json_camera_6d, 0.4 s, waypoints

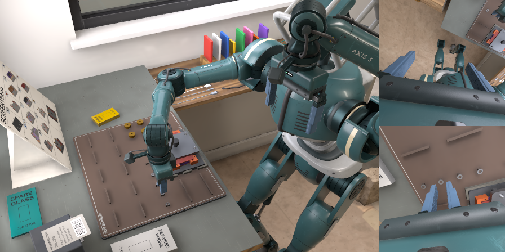R -84 184 1171, 2 76 65, -34 -60 72, 20. L 216 -28 815, 2 77 64, -56 -52 65, 110. Base. Camera 936, -2 -77 -64
{"right": {"position": [-0.084, 0.184, 1.171], "rotation": [-0.938, 0.237, -0.251, -0.345, -0.600, 0.722], "gripper": 0.020}, "left": {"position": [0.216, -0.028, 0.815], "rotation": [-0.831, 0.364, -0.420, -0.556, -0.522, 0.647], "gripper": 0.110}, "base": [0.000, 0.000, 0.000]}

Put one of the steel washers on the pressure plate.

{"right": {"position": [-0.085, 0.204, 1.185], "rotation": [-0.919, 0.263, -0.294, -0.394, -0.583, 0.710], "gripper": 0.020}, "left": {"position": [0.216, -0.028, 0.815], "rotation": [-0.831, 0.364, -0.420, -0.556, -0.522, 0.647], "gripper": 0.110}, "base": [0.000, 0.000, 0.000]}
